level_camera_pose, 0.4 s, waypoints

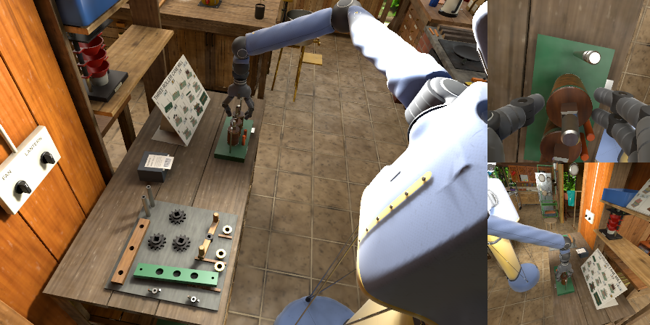R 43 987 1269, 1 100 -1, 100 -1 -4, 64, tips 0 -44 177, 15 42 178, -15 43 178. Base. Camera 1116, 5 73 69, 100 -7 0
R511747567501600499600499496064t500500500i500500500m500500500 B500500500

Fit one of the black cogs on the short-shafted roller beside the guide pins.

R510739562501600499600499496064i500501500m500501500
